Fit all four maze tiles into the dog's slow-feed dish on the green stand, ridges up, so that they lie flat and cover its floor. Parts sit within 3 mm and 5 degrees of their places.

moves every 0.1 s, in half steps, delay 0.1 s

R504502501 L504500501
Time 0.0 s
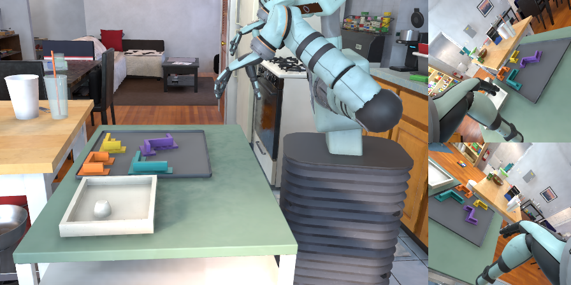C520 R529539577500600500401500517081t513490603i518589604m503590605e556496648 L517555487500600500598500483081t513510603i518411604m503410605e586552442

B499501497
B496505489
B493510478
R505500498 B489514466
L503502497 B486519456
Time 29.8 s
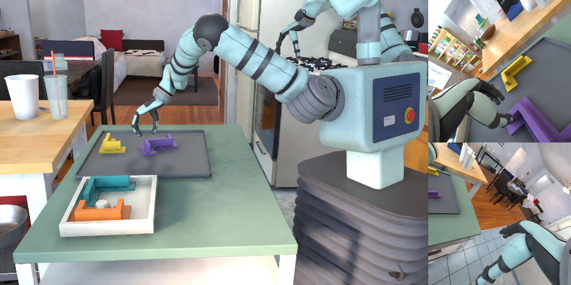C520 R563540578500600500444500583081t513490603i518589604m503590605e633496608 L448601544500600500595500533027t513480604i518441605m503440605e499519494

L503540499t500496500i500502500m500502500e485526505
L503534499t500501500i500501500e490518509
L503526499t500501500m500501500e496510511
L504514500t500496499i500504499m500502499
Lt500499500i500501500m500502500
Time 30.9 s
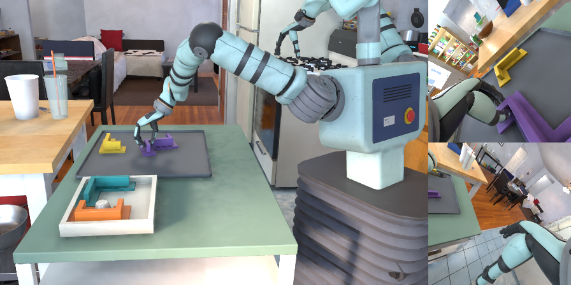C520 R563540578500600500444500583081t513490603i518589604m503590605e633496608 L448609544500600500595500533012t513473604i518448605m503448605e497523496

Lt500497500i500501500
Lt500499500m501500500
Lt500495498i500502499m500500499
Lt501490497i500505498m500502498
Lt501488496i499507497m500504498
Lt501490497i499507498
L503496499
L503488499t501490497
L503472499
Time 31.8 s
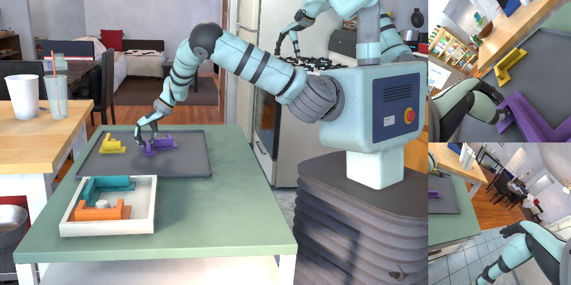C520 R563540578500600500444500583081t513490603i518589604m503590605e633496608 L448608544500600500595500533009t513471604i517450605m504450605e497523495

L503458499
L503454499
L504458500
L504474500
hold
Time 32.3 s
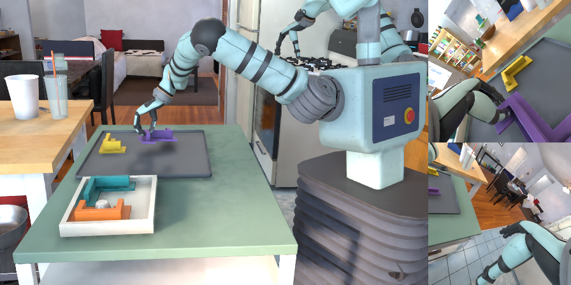C520 R563539578500600500444500583081t513490603i518589604m503590605e633496608 L448597544500600500595500533009t513472604i517450605m504450604e499520491

hold
hold
hold
L503486499
L501472496
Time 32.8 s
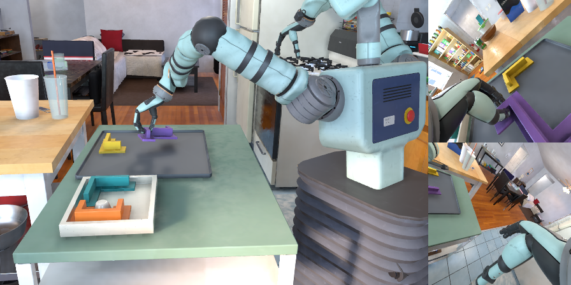C520 R563540578500600500444500583081t513490603i518589604m503590605e633496608 L448596544500600500595500533009t513472604i517450605m504450604e499520490

L500462487
L499458470500502500500
L495470440503506499500
L490486413503508497500t500489496m500502500
L488498395504508495500e488638361
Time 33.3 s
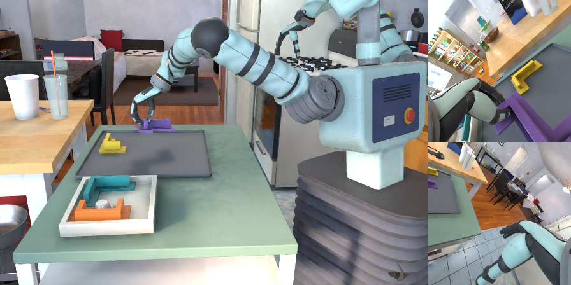C520 R563540578500600500444500583081t513490603i518589604m503590605e633496608 L446588534501600502595499530009t513472604i517451605m504450604e498528470

L486504384507510494500e503674373
L483504374506510496500
L485502375503510497500
L486502373503510497500
L486500373504510495500
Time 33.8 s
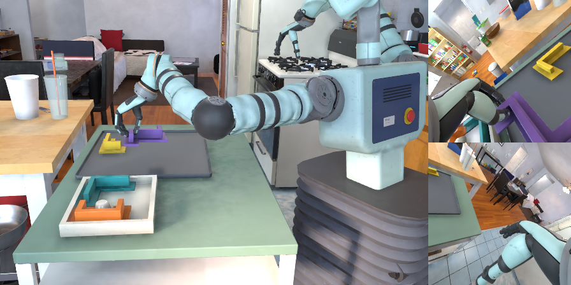C520 R563539578500600500444500583081t513490603i518589604m503590605e633496608 L442588502506600508598493519009t513472604i517451605m504450605e506567443

L484500372504508495500
L484502377503508497500
L486502388503508497500
L490500402503508497500
L491504422503506499500
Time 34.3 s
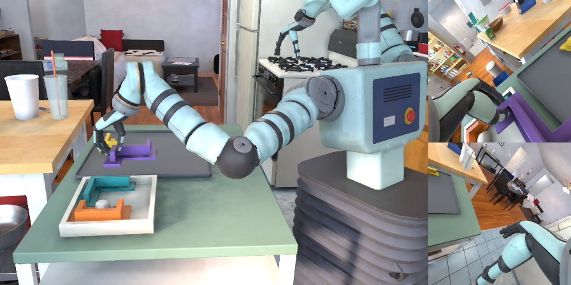C520 R563539578500600500444500583081t513490603i518589604m503590605e633496608 L438588470511599513599488510009t512472604i517451605m504450605e515579437

L494514442501504498500e506516502
L497534463e506528507
L499550480500500500500
L501546492
L503532497
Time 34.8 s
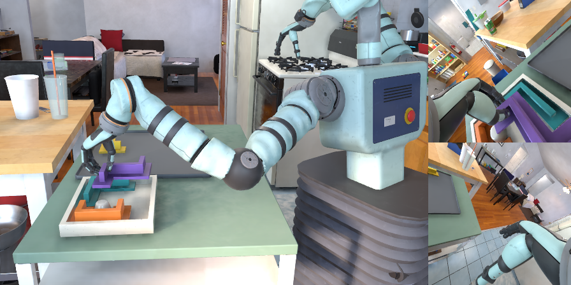C520 R563540578500600500444500583081t513490603i518589604m503590605e633496608 L436597458512598514599487507009t512472604i517451605m504450605e517587438

L504516500
hold
hold
hold
hold
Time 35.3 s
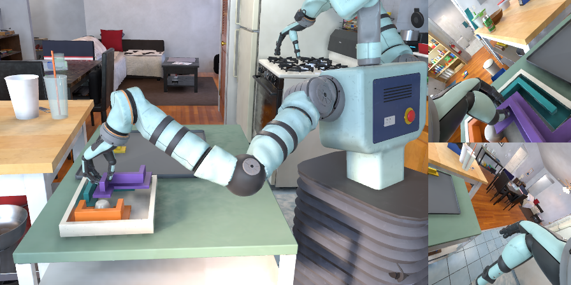C520 R563539578500600500444500583081t513490603i518589604m503590605e633496608 L436600458512598514599487507009t512472604i517451605m504450605e518588438

hold
hold
L503500499499498502500t502489497
L504500500497494501500
L504504500497492501500
L503506499
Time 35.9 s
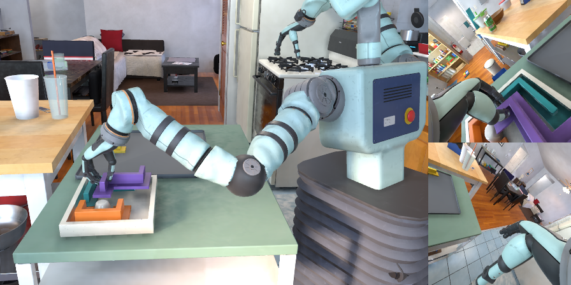C520 R563540578500600500444500583081t513490603i518589604m503590605e633496608 L436600458511599513599488510009t513472604i517451605m504450605e519588438

L503508499
L503510499
L504510501
L504510501
L506510502
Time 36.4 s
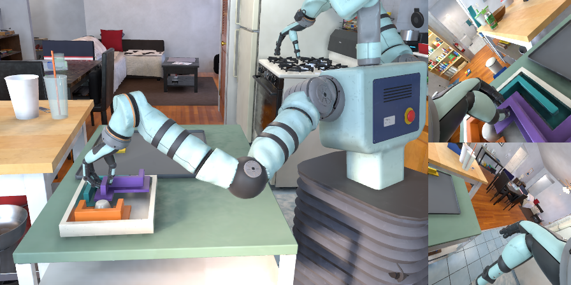C520 R563540578500600500444500583081t513490603i518589604m503590605e633496608 L436603458510599513599488511009t513472604i517451605m504450605e519590438

L506510502
L504510501
L504510501
L502510501
L500508500
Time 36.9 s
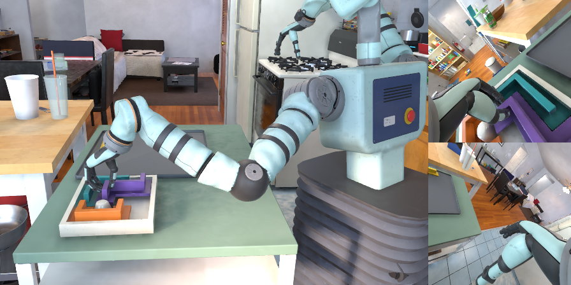C520 R563540578500600500444500583081t513490603i518589604m503590605e633496608 L437606459510599512599488511009t513472604i517451605m504450605e520592439

L500506500
L502506501
hold
hold
hold
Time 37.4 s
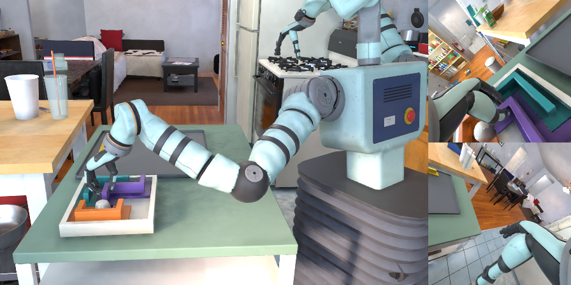C520 R563540578500600500444500583081t513490603i518589604m503590605e633496608 L436607459510599513599488511012t512474605i517449605m504450605e520592439

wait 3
Lt501494498i500503499m500501499
Lt500499500i500501500m500501500
Lt500501500i500499500m500499500
Lt500501500i500498500m500498500
Lt500502500i500498500m500497500
Lt500502500i500497500m500496500
Li500498500m500496501
Lm500495501
Lm500495501
Lm500495501
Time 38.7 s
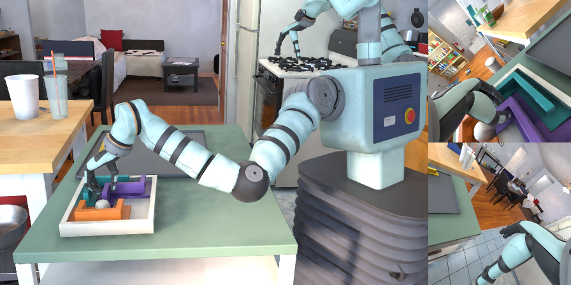C520 R563539578500600500444500583081t513490603i518589604m503590605e633496608 L437607459510599513599488511015t512475605i517447605m504448604e520592439

L500496500t500503500i500497500m500491501
L500484500m500491501
L503464499t500504500i500496500m500489501
L503442499t501504500i500496500m500491501
L503432499497500503500t501504500i500495500m500496500e482462496
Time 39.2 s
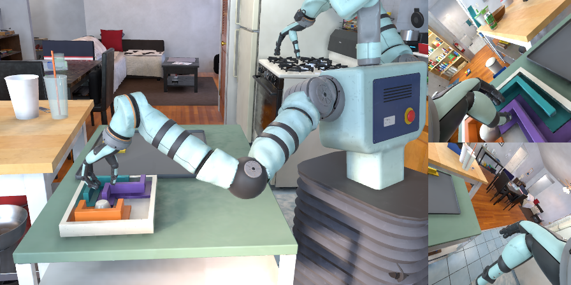C520 R563540578500600500444500583081t513490603i518589604m503590605e633496608 L436599459510599513599488511027t512479605i517443605m504437605e518587438

L504438501493500506500t500504500i500495500m500500499
L506454502490502509500t500504500i500495501m500501500
L504478501487502512500i500497500
L504494501487500512500t500502500
L504498501491500507500
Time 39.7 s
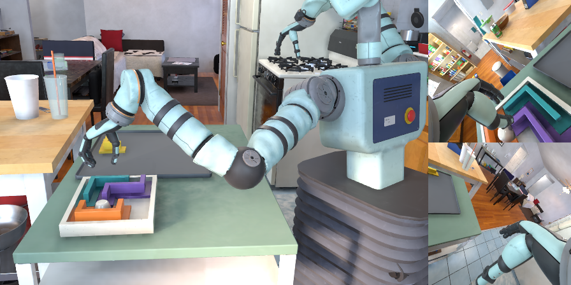C520 R563540578500600500444500583081t513490603i518589604m503590605e633496608 L436589459502600503599498511035t513484605i517437605m504437606e518584437

L504500500494500504500
hold
hold
hold
B503498503
B512492514
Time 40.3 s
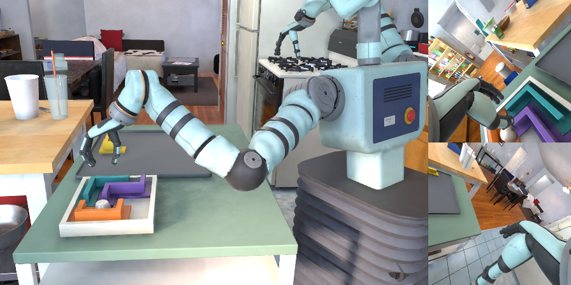C520 R563539578500600500444500583081t513490603i518589604m503590605e632496609 L437589459500600500599500511035t512484605i517437605m504437606e518584437

B525484528
B536477540
B542474547
B541474546
B535478539
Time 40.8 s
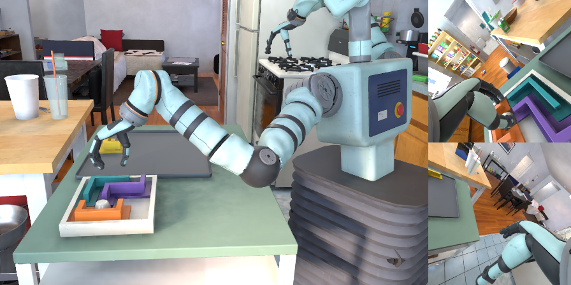C520 R554540591500600499433501574081t513490603i518589604m503590605e617496632 L445589456500600500597500525035t512484605i517437605m504437606e529584445

B524485527
B511493513
hold
hold
hold
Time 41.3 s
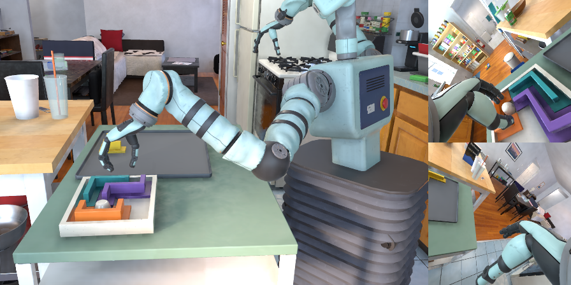C520 R548539595500600500428500570081t513490603i518589604m503590605e611495639 L449589453500600500595500531035t512484605i517437605m504437606e533584448

hold
hold
hold
hold
hold
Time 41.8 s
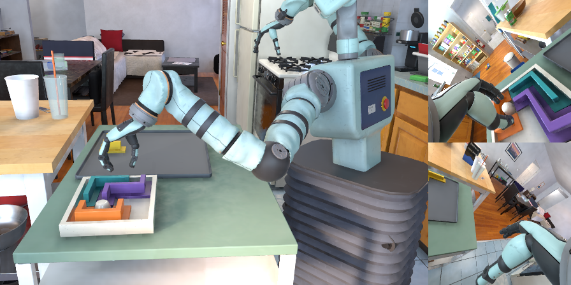C520 R548540596500600500428500570081t513490603i518589604m503590605e611496639 L448589454500600500595500531035t512484605i517437605m504437606e533584448

hold
L499500515500508500500t500498500i500502500m500503500
L494500534500518500500t500496499m500502499
L485500558500532500500t501491499i500504500m500503499
L477500583500546500500t500499500i501500500m500501500
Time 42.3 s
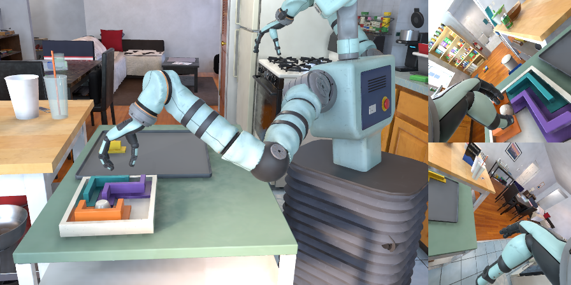C520 R548540595500600500428500570081t513490603i518589604m503590605e611496639 L447589459500600500598500522031t513482604i517438605m504439605e530584449

L472500603499558502500t500496500i500502500m500502500
L469500617502568501500t500503500i500500501m500500501e446498535
L466498624502570501500e439494543
L466498626502570501500t500503500m500499500e435486548
L467498627502572501500e432484556
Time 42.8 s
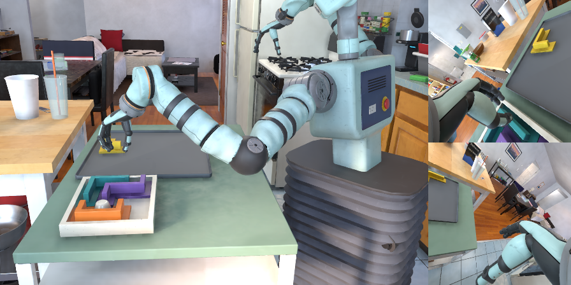C520 R548539595500600500428500570081t513490603i518589604m503590605e611496639 L436589493501600499590499457029t513481604i517439606m504440606e516581459

L466498624502572501500i500500499e430482566
L466498624502570501500e427480581
L466500624503570503500
L468502620503568503500
L469506612502564501500
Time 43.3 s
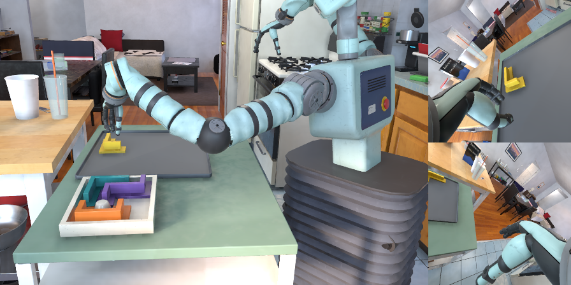C520 R548540595500600500428500570081t513490603i518589604m503590605e611496639 L427590524501600499549499413030t513482604i518439605m504439605e496576482

L476520593502552501500
L483536573501540503500
L493538542501524503500
L500530517501510503500
L502516505
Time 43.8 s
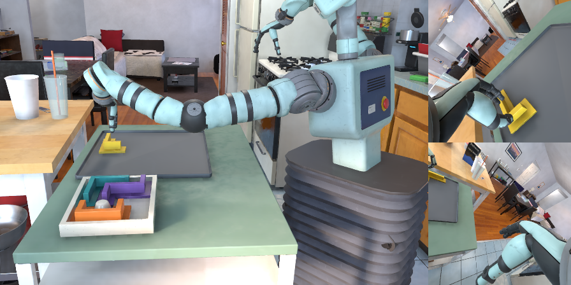C520 R548540595500600500428500570081t513490603i518589604m503590605e611496639 L421597543501600500514500401030t513482604i518439605m504439605e489574502

hold
hold
hold
hold
hold
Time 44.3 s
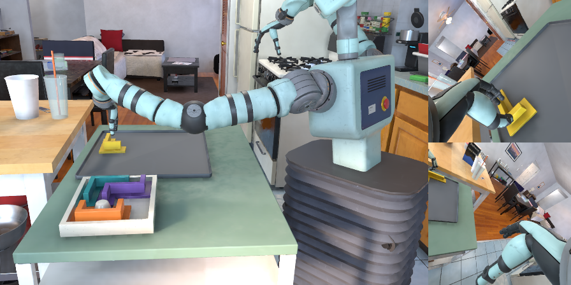C520 R548540595500600500428500570081t513490603i518589604m503590605e611496639 L421598543500600500513500401030t513482604i518439605m504439605e489575502

hold
hold
L502512501t500498500i500502500m500502500
L502524501i500501500m500501500
L504534501t500493499i500504499m500502499
L503540503t500497500i500503500m500504500
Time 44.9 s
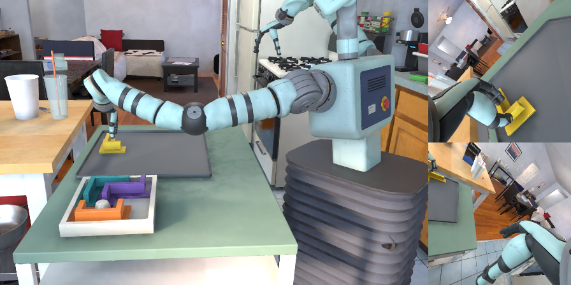C520 R548540595500600500428500570081t513490603i518589604m503590605e611496639 L421603543500600500513500401026t513479604i517441605m504441605e489577502

L504536501t500497500i500503500m500504500
L503526499t500498501i500503501m500504501
L502514501t500501500i500499500m500499500
L504504501t500496499i500502499m500501499
L504500500t500499500i500501500m500501500
